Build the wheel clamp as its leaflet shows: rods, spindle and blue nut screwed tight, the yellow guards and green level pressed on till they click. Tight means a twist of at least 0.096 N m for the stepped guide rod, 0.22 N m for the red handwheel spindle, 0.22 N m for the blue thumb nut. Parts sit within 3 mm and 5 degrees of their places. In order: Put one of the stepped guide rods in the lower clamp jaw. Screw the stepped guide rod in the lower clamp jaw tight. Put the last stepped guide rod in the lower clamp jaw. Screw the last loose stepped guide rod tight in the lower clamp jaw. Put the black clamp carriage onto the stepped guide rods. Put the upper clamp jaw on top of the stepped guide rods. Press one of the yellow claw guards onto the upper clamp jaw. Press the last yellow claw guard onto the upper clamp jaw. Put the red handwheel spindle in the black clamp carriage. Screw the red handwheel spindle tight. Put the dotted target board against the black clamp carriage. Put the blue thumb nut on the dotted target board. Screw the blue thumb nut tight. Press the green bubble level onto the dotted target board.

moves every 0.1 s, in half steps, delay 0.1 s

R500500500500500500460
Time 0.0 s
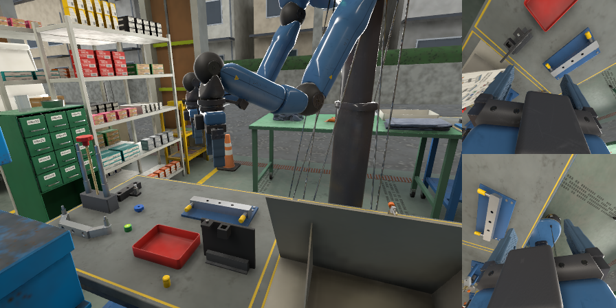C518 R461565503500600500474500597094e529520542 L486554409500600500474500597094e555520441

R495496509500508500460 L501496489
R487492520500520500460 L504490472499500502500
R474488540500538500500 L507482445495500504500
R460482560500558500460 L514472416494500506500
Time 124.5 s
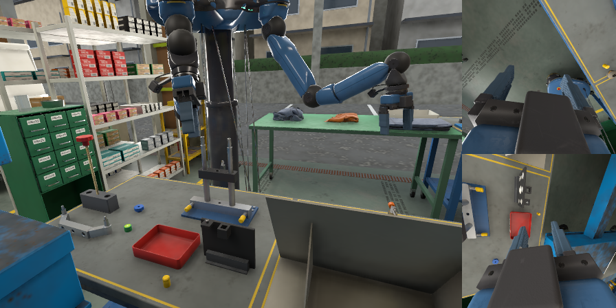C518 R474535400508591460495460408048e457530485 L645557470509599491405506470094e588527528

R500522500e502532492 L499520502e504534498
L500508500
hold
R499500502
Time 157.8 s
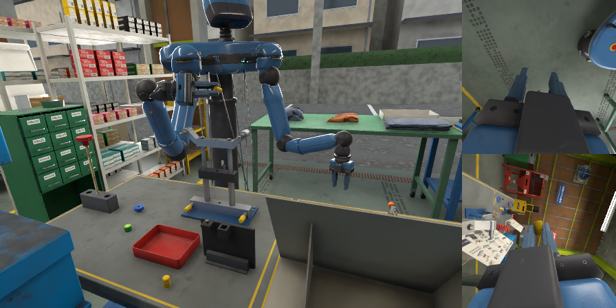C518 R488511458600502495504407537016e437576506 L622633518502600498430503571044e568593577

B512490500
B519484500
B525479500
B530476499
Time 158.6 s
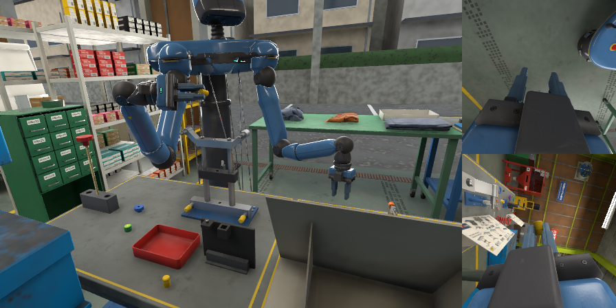C518 R479511434600502495504407537016e428576484 L612634493502600498430503571044e559593555

B523481500
B516486499
B509492499
hold
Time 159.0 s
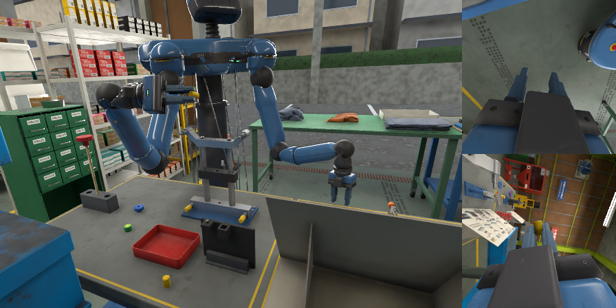C518 R474512422600502494504407537016e423576472 L607634482502600498430503571044e554593542

hold
L501500503
hold
hold
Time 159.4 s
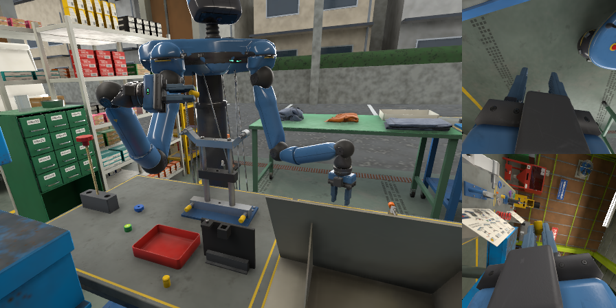C518 R474511423600502494504407537016e422576471 L607634483502600498430503571044e554593541

hold
hold
hold
hold
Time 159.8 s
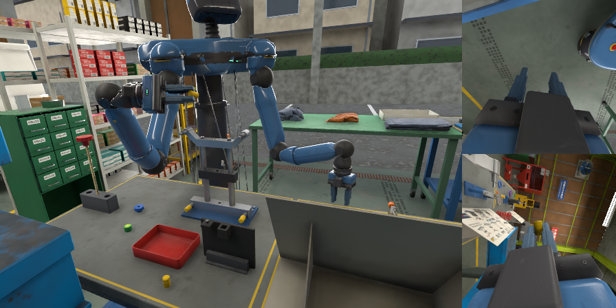C518 R474511423600502494504407537016e422576471 L607634482502600498430503571044e554593541

hold
R489516507501496494500
R477536519504488486500
R461560535507480476500
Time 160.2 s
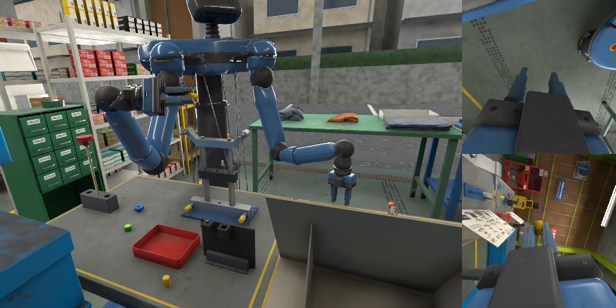C518 R473512423600500495502407537016e422577473 L607634482502600498430503571044e554593541

R447582545509474470500
R438592549509472466500
R437592551509470466500
R446580547507474469500
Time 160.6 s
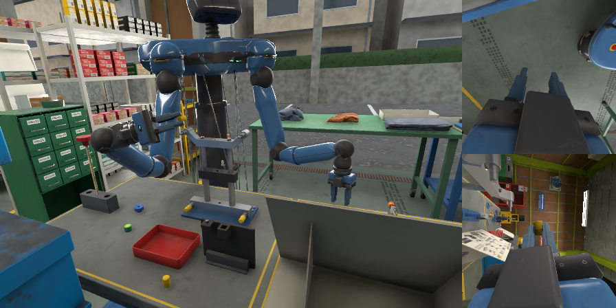C518 R461531434596475514472408528016e421587489 L607634482502600498430503571044e554593541

R459564541505480475500
R480542542503486483500
R497520540502492492500
R503506525
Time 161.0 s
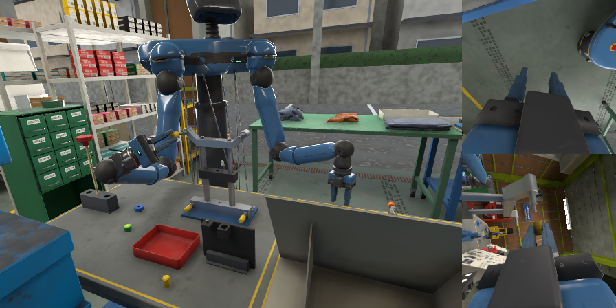C518 R453543443588459525454413520016e423592500 L607634482502600498430503571044e554593541

R502502508500498500500
hold
hold
hold
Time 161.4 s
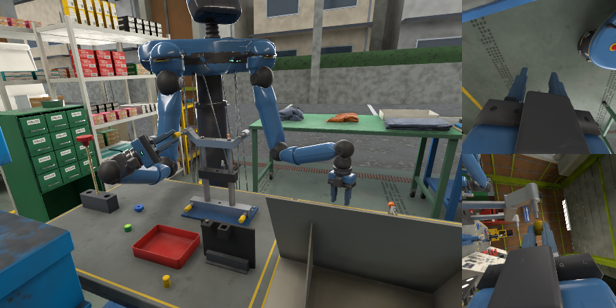C518 R454544445587459526454413519016e424593503 L607634482502600498430503571044e554593541

hold
R502500504
R503500507
R504500509
R504500512
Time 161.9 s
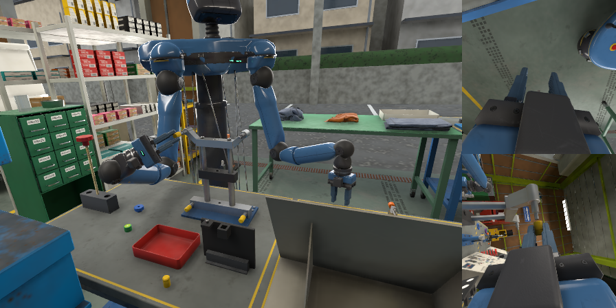C518 R454544445587459526454413519016e424593503 L607634482502600498430503571044e554593541

R504500512
R505500510
R504500509497500501500
R504500509
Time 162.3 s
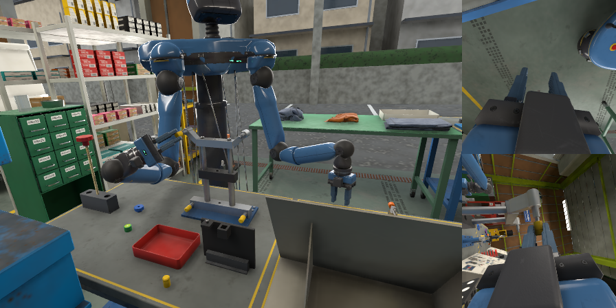C518 R455544448588459525454413519016e425594505 L607634482502600498430503571044e554593541

R503500511500500500500
R504500512
R505500510
R504500509
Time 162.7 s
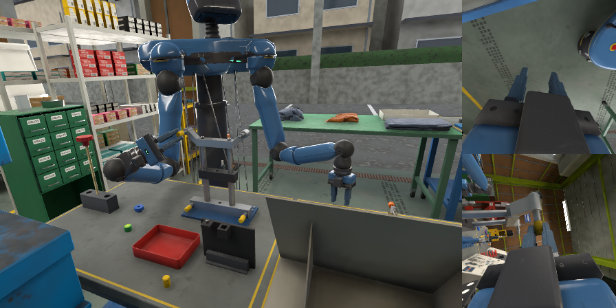C518 R456544450588459525454414520016e425595507 L607634482502600498430503571044e554593541

hold
hold
R500500500
R499500495
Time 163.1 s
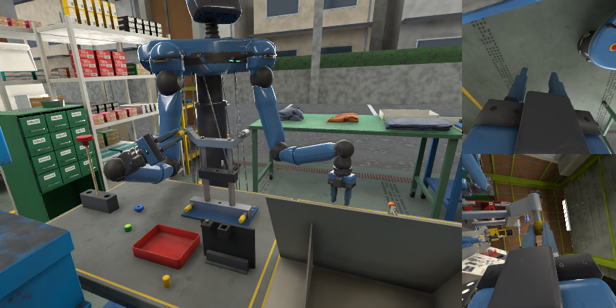C518 R456544450588459525454414520016e425595508 L607634482502600498430503571044e554593541

R499500495
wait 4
R498498499500502500514
R498498499500500500512
R498500499500500500500
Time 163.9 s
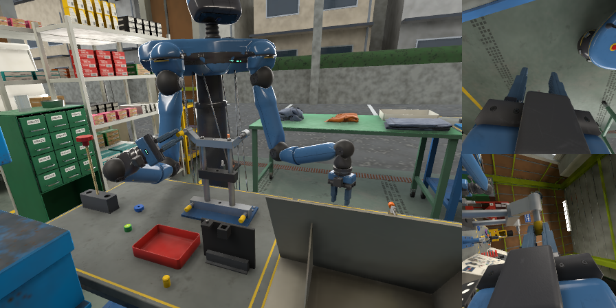C518 R456544449588459525454413519016e425594507 L607634482502600498430503571044e554593541

hold
hold
hold
R489504496
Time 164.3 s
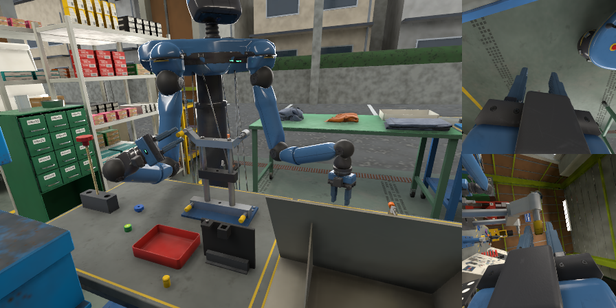C518 R456544449588459525454413519028e425594506 L607634482502600498430503571044e554593541

R468514490
R455522485502500501510
R458526477506502501500
R473532463520506505500
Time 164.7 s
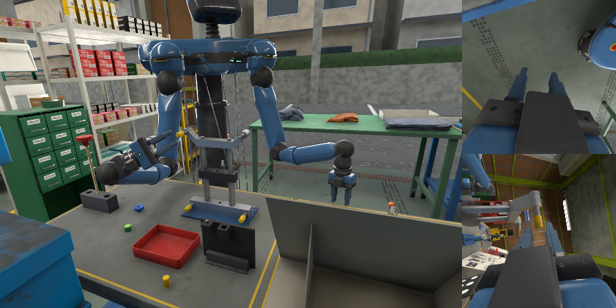C518 R450547447588459525454413519028e423594505 L607634482502600498430503571044e554593541

R494540443539512512500
R508550425556518520500
R510562410567522521500
R510568401573524523500
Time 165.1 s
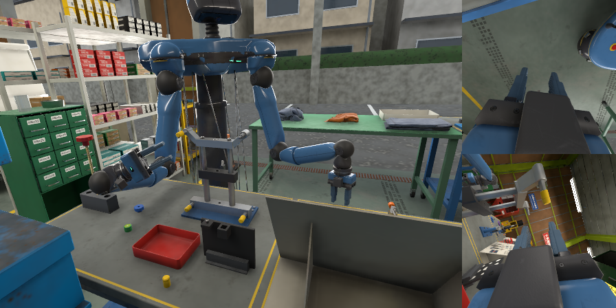C518 R447556435593463507463407498038e421593504 L607634482502600498430503571044e554593541

R509572400574524524500
R507574402574526524500
R509574403574526524500
R508574405575524526500
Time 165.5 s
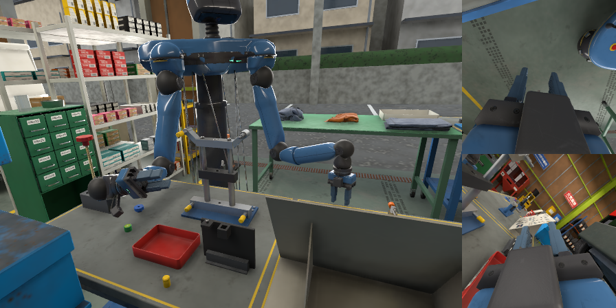C518 R449572413595484475473416453038e421593502 L607634482502600498430503571044e554593541

R507576406575524526500
R504576407573526525500
R505576410574526524500
R505574414574526524500
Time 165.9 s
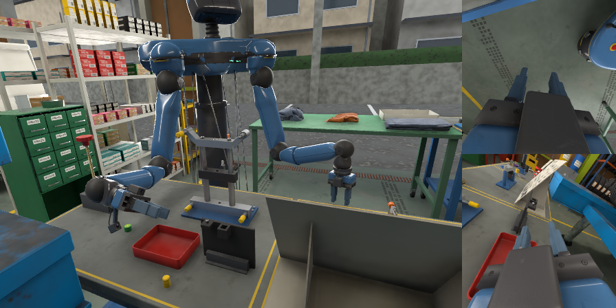C518 R450588393589520460475448418038e421589492 L607634482502600498430503571044e554593541

R503570418572524524500
R501556433558520521500
R501538456539514516500
R501522475524508510500
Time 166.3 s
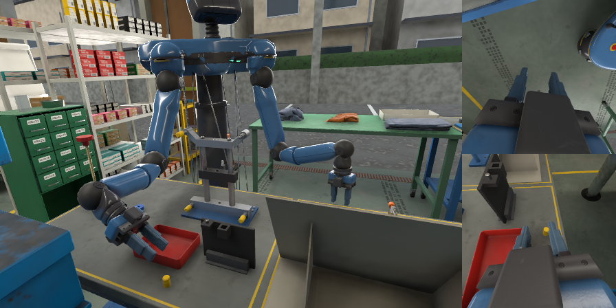C518 R451603376577553465465489407038e421578475 L607634482502600498430503571044e554593541

R502512485515506507500
R501506491507504504500
R500502496503502502500
hold
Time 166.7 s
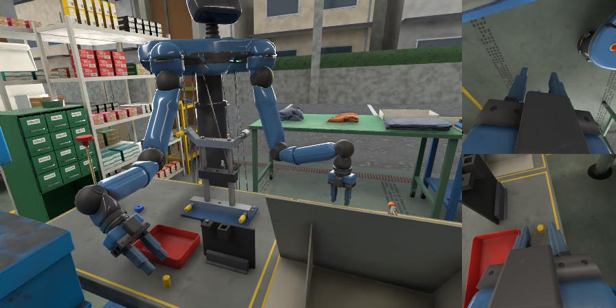C518 R451607372573561469461499408038e422573469 L607634482502600498430503571044e554593541

hold
hold
R508514498
R516528496
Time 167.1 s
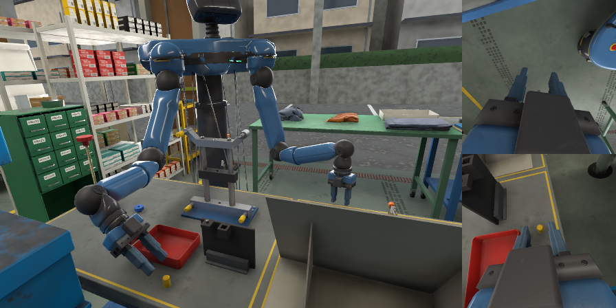C518 R451607372572562469461500408038e422573469 L607634482502600498430503571044e554593541

R519532495
R517532494
R516530493
R512526496
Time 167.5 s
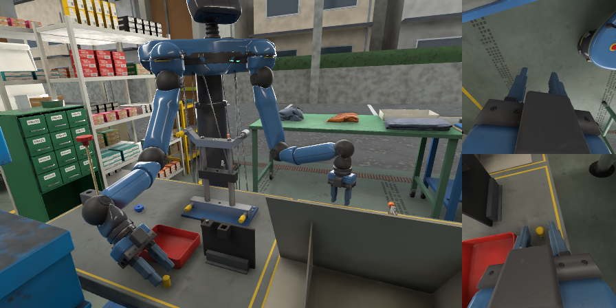C518 R455615370572562469461500408038e423572468 L607634482502600498430503571044e554593541

R507514497
hold
hold
R499498502500500500462
hold
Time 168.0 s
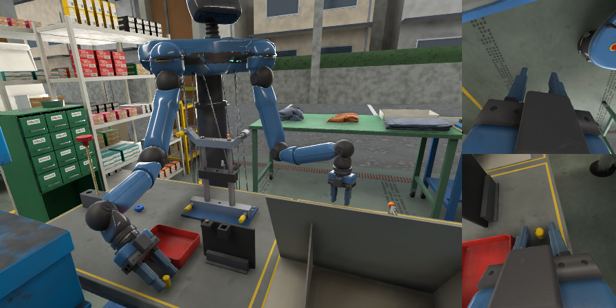C518 R457617370572562469461500408038e424571467 L607634482502600498430503571044e554593541

hold
R500500500
hold
hold
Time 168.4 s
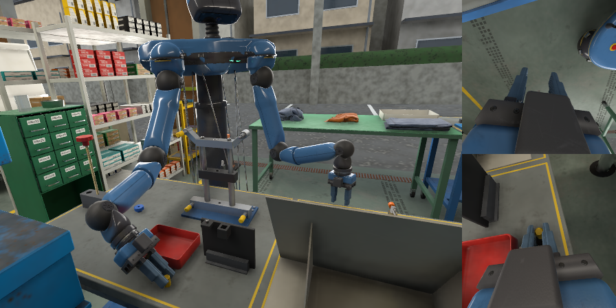C518 R457617370572562469461500408016e424571467 L607634482502600498430503571044e554593541

hold
hold
R500472500
R502442504504500498500
R512422523515496490500
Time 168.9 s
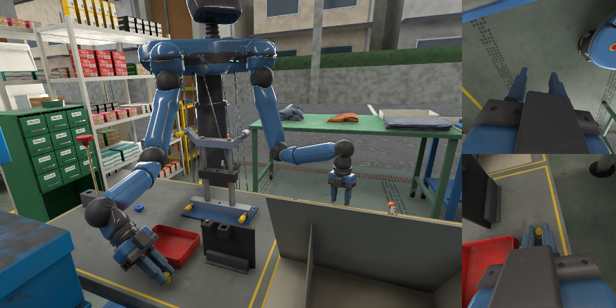C518 R457613370572562469461500408016e424572467 L607634482502600498430503571044e554593541

R524412542530494481500
R532406556543492475500
R537406567550492472500
R544408571552490468500
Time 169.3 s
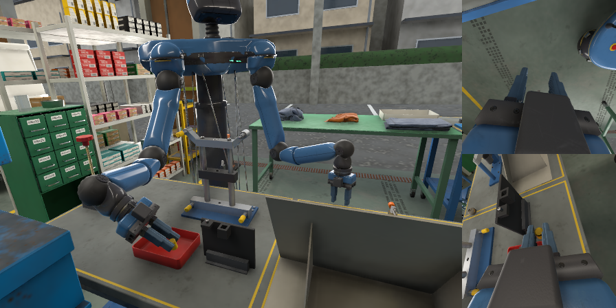C518 R462594379582556487466528410016e424571466 L607634482502600498430503571044e554593541

R551412570553490466500
R560410571556490466500
R570408574558490465500
R579406575561490464500
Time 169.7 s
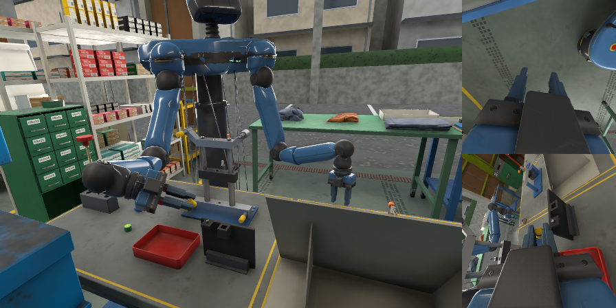C518 R472577393592539508480563425016e426571466 L607634482502600498430503571044e554593541

R583408575562488463500
R581412572560488462500
R574416568557490464500
R562428560548492470500
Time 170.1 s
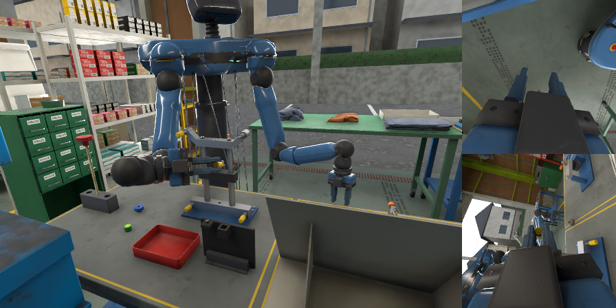C518 R491555410597502526508593465016e432576471 L607634482502600498430503571044e554593541

R550444553538494476500
R537466548525496485500
R525482540514498492500
R513492524
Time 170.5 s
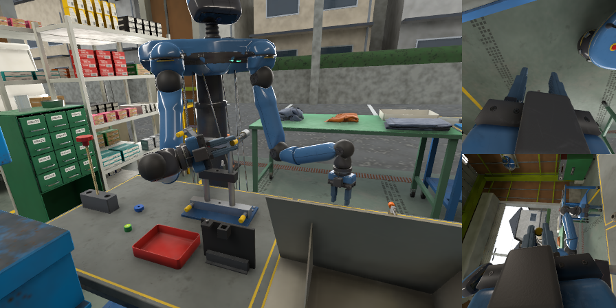C518 R500545421594482528522597487016e437582479 L607634482502600498430503571044e554593541

R504498509502500497500
hold
hold
hold
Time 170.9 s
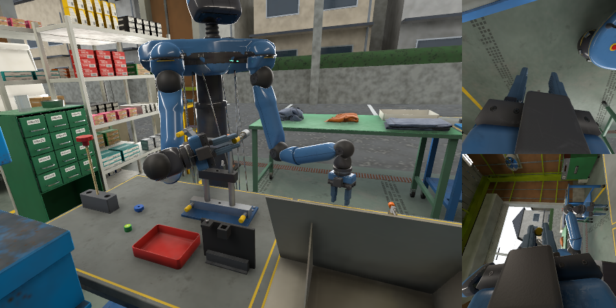C518 R502545424594479527524597490016e438584482 L607634482502600498430503571044e554593541

R502500504
R504500509
R504500512503498499500
R504500512
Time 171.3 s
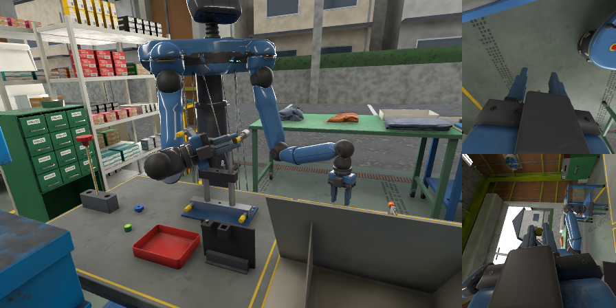C518 R503545425594479527524597490016e438584483 L607634482502600498430503571044e554593541

R504500509
R504500509
R504500512
R505502515
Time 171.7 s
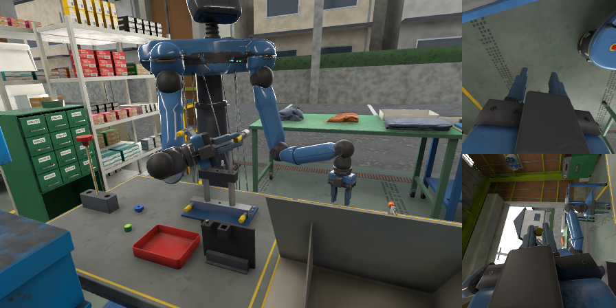C518 R503545426594479528525597492016e438585484 L607634482502600498430503571044e554593541

R506502517
R508502521
R501500503499498502500
R499500502497496501500
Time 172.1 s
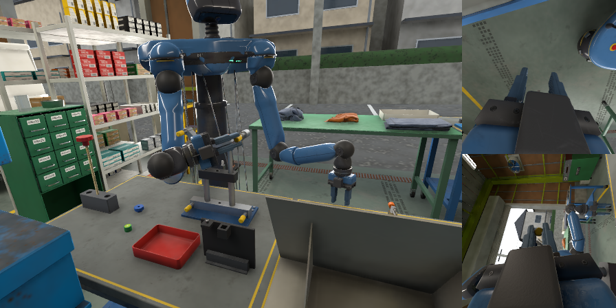C518 R504545427594478525525596492016e438586486 L607634482502600498430503571044e554593541

hold
hold
hold
hold
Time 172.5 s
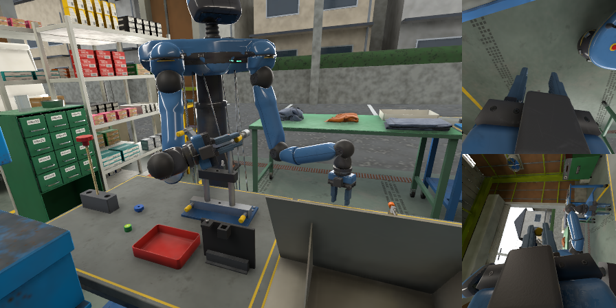C518 R504545427594478527525596491016e438586485 L607634482502600498430503571044e554593541

R502502508499498502500
R502502513499496502500
R504502516
R504502521
R506504525498494503500
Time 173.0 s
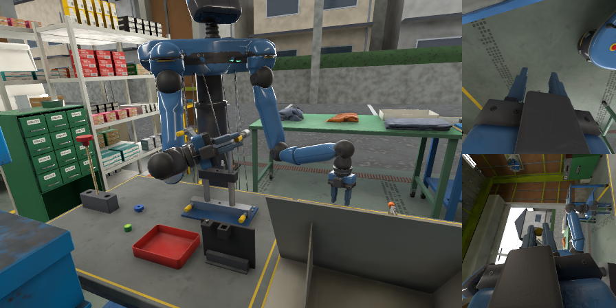C518 R504545427594478526525596492016e438586486 L607634482502600498430503571044e554593541

R500498504500498500500
R500500504497496501500
hold
R500500507
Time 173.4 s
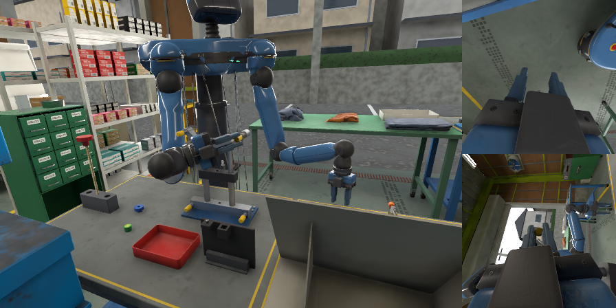C518 R504544427594477526525596492016e438586486 L607634482502600498430503571044e554593541

hold
hold
R499502509498496503500
hold
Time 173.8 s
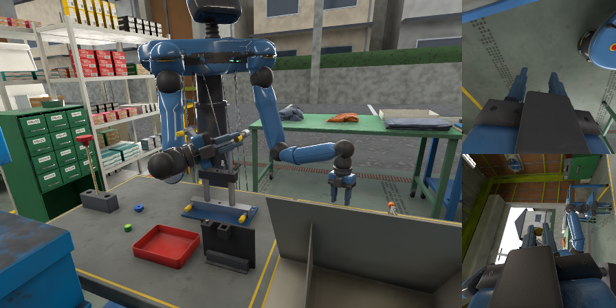C518 R504544427594478526525596492016e438586486 L607634482502600498430503571044e554593541

R502502508
R502500508497496501500
hold
R503498507
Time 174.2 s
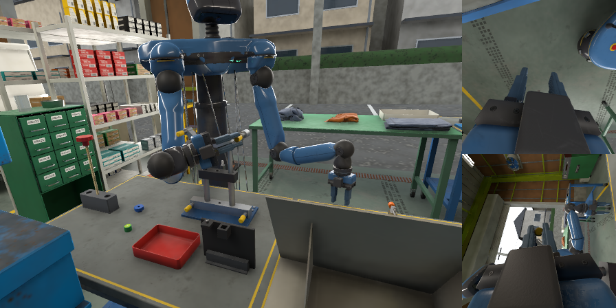C518 R504544427594479527525597492016e438585485 L607634482502600498430503571044e554593541

hold
hold
R500500504
hold
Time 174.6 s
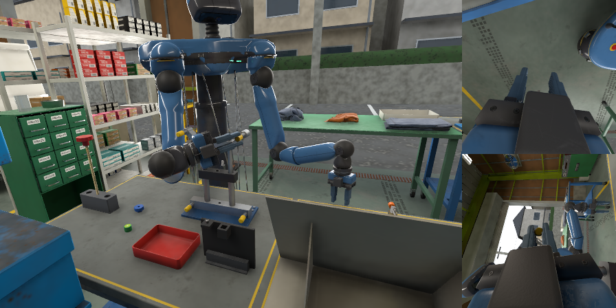C518 R504544428594479529524597491016e439585485 L607634482502600498430503571044e554593541

R500500504
R501500505499498502500
R502500508497496501500
R502500508
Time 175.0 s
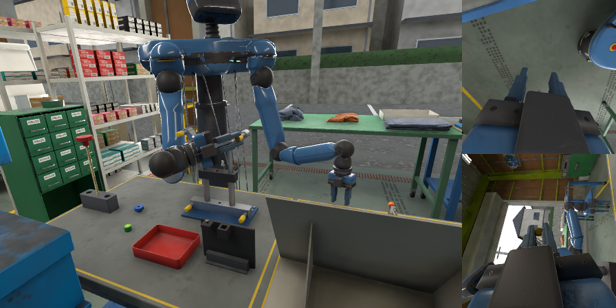C518 R505544428594480529524597491016e439585485 L607634482502600498430503571044e554593541

R500500507499498502500
R501500505
R500500507497498501500
R500500507
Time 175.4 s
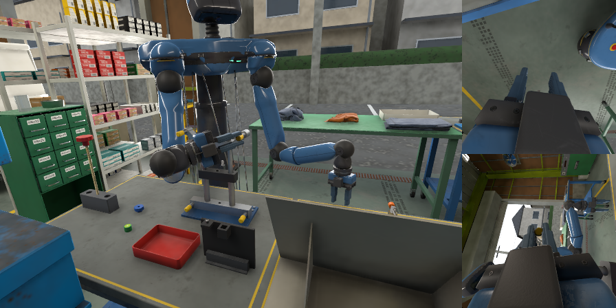C518 R505544429593480530524597491016e439585485 L607634482502600498430503571044e554593541

R500500507
R502500508499496502500
R502500508
R502500508499498502500
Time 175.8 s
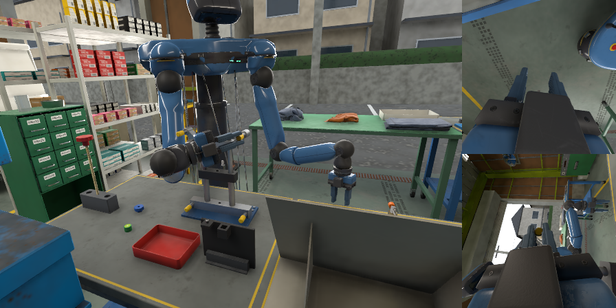C518 R505544429593481530523597490016e439585485 L607634482502600498430503571044e554593541

R503498511
hold
hold
R501498503500500500500
hold
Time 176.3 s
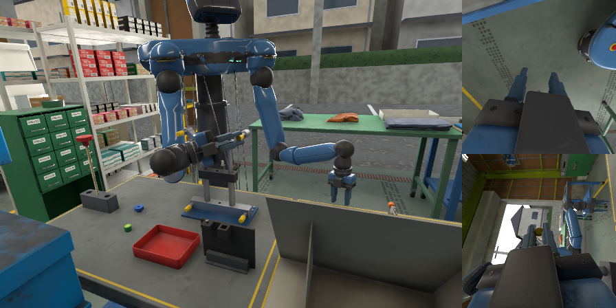C518 R505544429594481530523597490016e439586485 L607634482502600498430503571044e554593541

hold
hold
hold
R500498500504500498500
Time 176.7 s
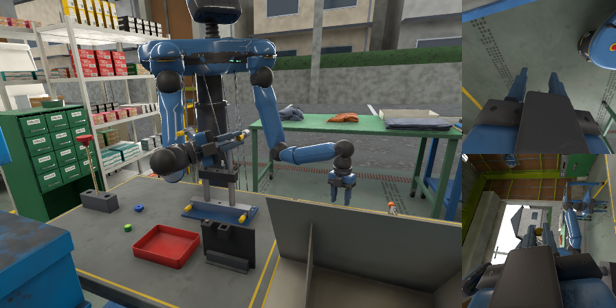C518 R505544429594481529523597489016e439586485 L607634482502600498430503571044e554593541

R498498496505502496500
R498498496505502496500
hold
hold
